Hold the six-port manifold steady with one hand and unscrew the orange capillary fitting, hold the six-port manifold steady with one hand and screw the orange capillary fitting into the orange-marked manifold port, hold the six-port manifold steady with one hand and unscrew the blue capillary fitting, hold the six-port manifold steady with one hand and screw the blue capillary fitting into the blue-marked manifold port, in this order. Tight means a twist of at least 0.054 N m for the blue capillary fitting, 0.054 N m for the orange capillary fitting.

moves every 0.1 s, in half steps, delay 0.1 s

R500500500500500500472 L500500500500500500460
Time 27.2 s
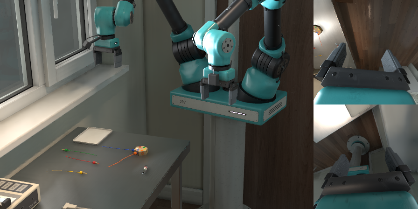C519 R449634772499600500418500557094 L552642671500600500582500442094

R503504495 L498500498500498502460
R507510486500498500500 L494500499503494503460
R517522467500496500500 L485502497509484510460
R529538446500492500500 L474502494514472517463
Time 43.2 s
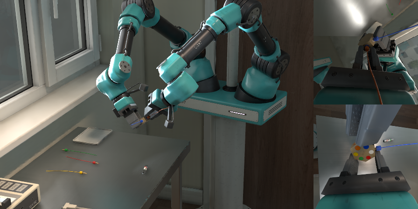C519 R483672696553577464484468407044 L492663698438565543423440479015

R500498500 L500500500491508506500
hold
hold
hold
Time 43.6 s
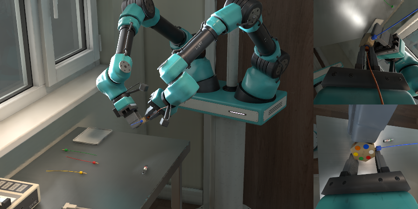C519 R483672696553577464484468407044 L492663698437565543426433493008

hold
L496498499527474482500
L491494498553446463500
L491494496562436457500
L490496494566434456500
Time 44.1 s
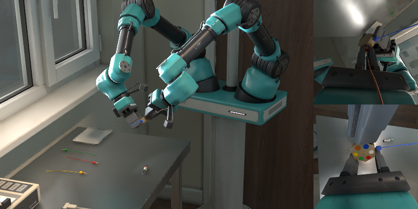C519 R483672696553577464484468407044 L491663698438565543422448466008

L492498492566434456500
L492500492564434455500
L494502491564434455500
L493502489566432454500
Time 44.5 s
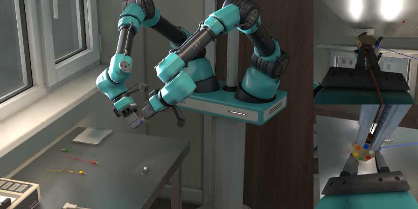C519 R483672696552577464484468407044 L489662696438565544443501418008

L495504489566432456500
L498506490564432457500
L500508490564432455500
L502508489566430454500
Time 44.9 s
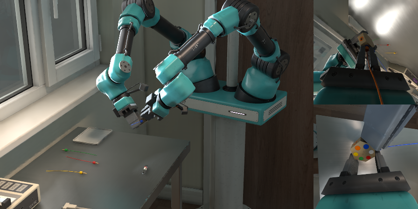C519 R483672696552577464484467407044 L489663694438565544497554416008

L502510491566430454500
R500500500 L505510495566432454500
L507510496567430454500
L508510498567430452500
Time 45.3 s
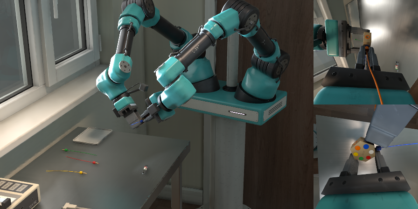C519 R483672696553577464484467407044 L489665692438565544554576464008

L508510500567430452500
L509508502567430454500
L511506504566430454500
L510506506565430452500
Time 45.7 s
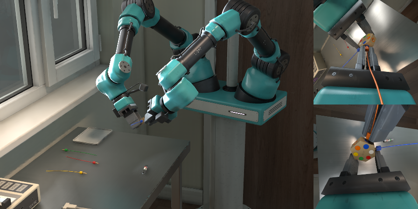C519 R483672696553577464484467407044 L491667692437565544578551536008

L509504510567430452500
L507502511567430454500
L507500511566432454500
L505498511566432454500
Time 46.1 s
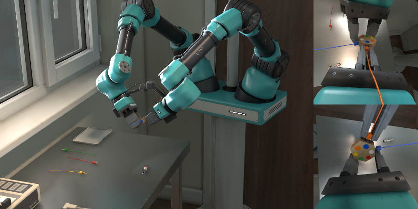C519 R483672696553577464484467407044 L493667694437565543553495585008

L503496512564434455500
L500494510564434455500
L498494511564432455500
L498494509564434457500
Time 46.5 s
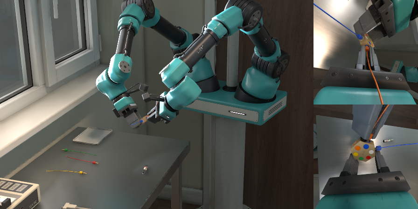C519 R483672696553577464484467407044 L494666696438565543497443582008

L495492507562436457500
L497494505548452467500
L497496503529472481510
L498500500513488493507
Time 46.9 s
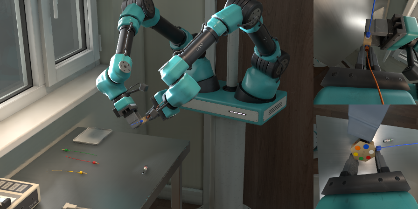C519 R483672696553577464484467407044 L493665698438565543448424540008

L498500500503496497500
L500500500
hold
hold
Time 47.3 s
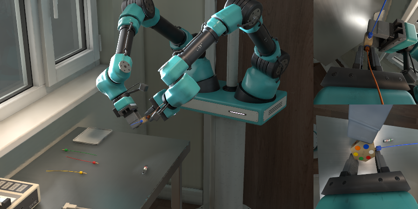C519 R483672696553577464484468407044 L493665698438565543443424532015

L502504498473528518500
L505508495447554537500
L505508493436566545500
L502508491436566545500
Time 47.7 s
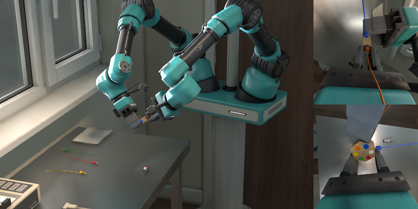C519 R483672696553577464484468407044 L494666697438565543469429563015

L500508490436566545500
L500506490434568546500
L498504490434566544500
L495504489433568546500
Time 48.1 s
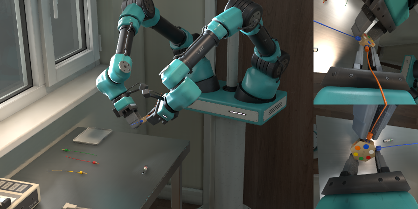C519 R483672696553577464484468407044 L494667695438565543529467590015

L493500489433570546500
L491498490433570546500
L490498492433570546500
L490498492433570546500
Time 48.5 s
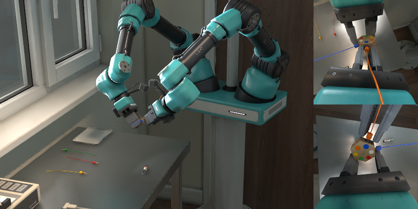C519 R483672696553577464484468407044 L492667693438565543572527564015

L491494496433570546500
L491492498433570548500
L490490500433570548500
L492490500433570546500
